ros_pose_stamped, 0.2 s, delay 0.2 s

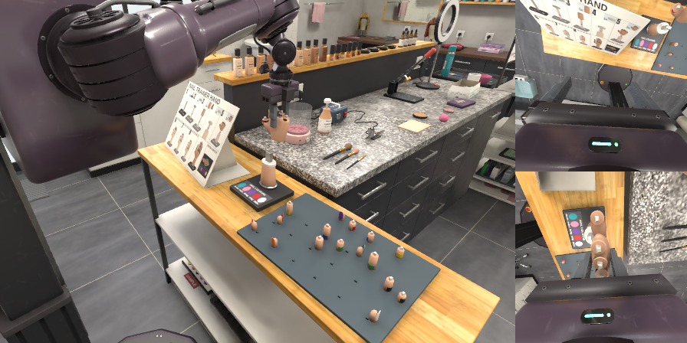R 607 -29 1088, 0 0 -100, 99 -12 0, 33. L 443 243 1278, 0 0 -100, 0 -100 0, 110. Base. Camera -78 -618 1437, 61 61 -51, 71 -71 1
right_pose: {position: {x: 0.6074, y: -0.0289, z: 1.0881}, orientation: {x: -0.748, y: -0.664, z: 0.001, w: 0.001}}
right_gripper: {position: 0.0334}
left_pose: {position: {x: 0.4434, y: 0.2434, z: 1.2779}, orientation: {x: -1.000, y: 0.000, z: 0.001, w: 0.000}}
left_gripper: {position: 0.1100}
base: {forward: 0.0000, left: 0.0000, turn_left: 0.000}

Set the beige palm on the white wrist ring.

right_pose: {position: {x: 0.6068, y: -0.0270, z: 1.0684}, orientation: {x: -0.748, y: -0.664, z: 0.001, w: 0.000}}
right_gripper: {position: 0.0001}
left_pose: {position: {x: 0.4428, y: 0.2460, z: 1.2776}, orientation: {x: -1.000, y: 0.000, z: 0.001, w: 0.000}}
